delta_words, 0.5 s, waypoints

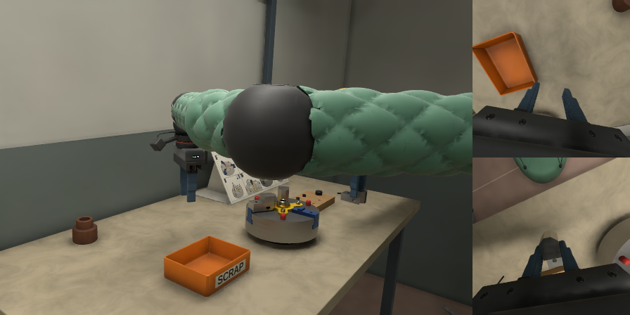R 390 340 1161, 0 100 0, -70 0 -71, 32. L -108 299 942, 0 100 0, -41 0 91, 46. Base. Camera 451, 1 21 98, 100 -5 0

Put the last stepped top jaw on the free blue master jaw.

R left 56 up 24 near 36 ccw 54 close 32 L right 0 tipaway 0 B500500500
